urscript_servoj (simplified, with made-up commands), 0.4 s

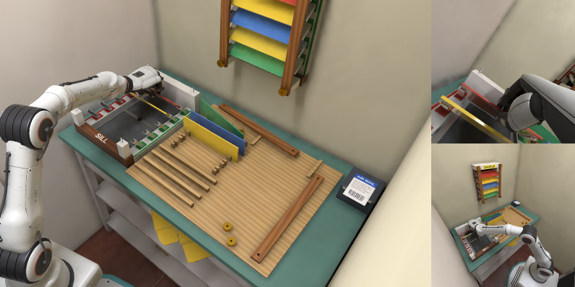R joints -12 28 89 -89 26 87, 862 94 98, 41 -10 -91, 88 -20 43, 0, tips 21 55 176, 32 75 177, 9 75 176, -14 61 79, -31 59 72. Torso joints 347. Base. Camera -129 -638 1034, 64 28 -72, 42 -91 2
servoj([-0.2144, 0.4965, 1.5471, -1.5512, 0.4535, 1.5251])
rq_move(255)
set_thumb([0.021, 0.055, 0.176])
set_index([0.032, 0.075, 0.177])
set_middle([0.009, 0.075, 0.176])
set_ring([-0.014, 0.061, 0.079])
set_little([-0.031, 0.059, 0.072])
set_torso([0.347])
set_base([0.000, 0.000, 0.0000])

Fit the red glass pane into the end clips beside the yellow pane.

servoj([-0.2079, 0.5065, 1.5437, -1.5336, 0.4365, 1.5183])
set_thumb([0.024, 0.091, 0.160])
set_index([0.029, 0.059, 0.171])
set_middle([0.008, 0.062, 0.171])
set_little([-0.030, 0.059, 0.073])
set_base([0.000, 0.000, 0.0004])
